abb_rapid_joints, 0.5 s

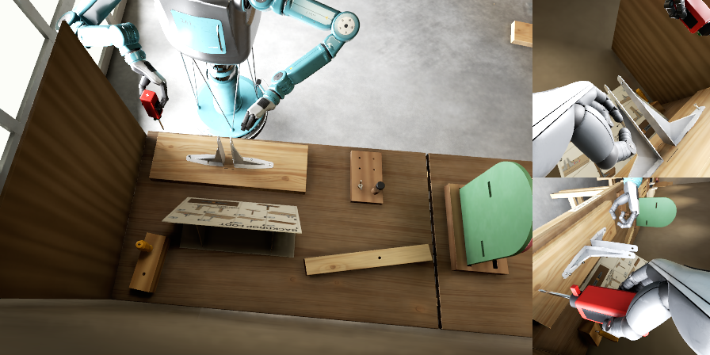R joints 83 31 -62 119 52 -68 -21, 526 -23 271, 73 -3 -69, 4 100 0, 36, tips 15 19 125, 21 70 125, 4 71 125. L joints 57 87 -84 129 -55 -32 132, 481 282 147, 65 -30 -70, -68 18 -71, 5, tips 18 -33 106, 18 -62 107, 6 -44 74. Torso joints 288. Base. Camera 1030 502 1294, -32 -8 -94, -26 97 1
T_ROB_R: MoveAbsJ [82.7,31.0,-62.5,118.8,51.9,-68.3,-20.9], vmax, fine, tool0;
T_ROB_R: g_MoveTo 35.8;
T_ROB_R: Set_thumb [14.8,19.4,124.5];
T_ROB_R: Set_index [20.5,69.7,125.0];
T_ROB_R: Set_middle [4.0,70.8,124.7];
T_ROB_L: MoveAbsJ [56.5,86.9,-84.3,129.5,-55.0,-32.0,131.7], vmax, fine, tool0;
T_ROB_L: g_MoveTo 4.9;
T_ROB_L: Set_thumb [17.8,-32.7,106.5];
T_ROB_L: Set_index [17.9,-61.8,107.5];
T_ROB_L: Set_middle [6.1,-43.5,74.0];
Set_torso [288.5];
Set_base [0.0,0.0,0.0];

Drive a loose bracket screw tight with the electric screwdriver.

T_ROB_R: MoveAbsJ [86.5,10.0,-66.1,92.1,47.1,-65.3,-21.8], vmax, fine, tool0;
T_ROB_R: g_MoveTo 20.9;
T_ROB_R: Set_thumb [16.8,53.3,113.6];
T_ROB_R: Set_index [20.5,48.3,118.2];
T_ROB_R: Set_middle [4.8,59.8,121.6];
T_ROB_L: MoveAbsJ [56.5,86.8,-84.3,129.5,-55.1,-32.2,131.7], vmax, fine, tool0;
T_ROB_L: g_MoveTo 5.3;
T_ROB_L: Set_index [17.2,-61.6,107.4];
T_ROB_L: Set_middle [5.7,-43.8,73.7];
Set_base [0.0,0.2,0.0];
